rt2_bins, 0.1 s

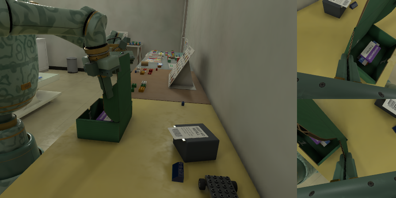R 550 -163 972, 15 17 -97, 87 -49 5, 2. L 548 130 965, 39 -60 -69, -86 -51 -4, 2. Base. Camera 731 -756 1176, -8 94 -33, 99 10 5

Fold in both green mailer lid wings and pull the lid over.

0 124 131 128 132 126 100 255 123 123 128 125 127 156 255 128 128 128
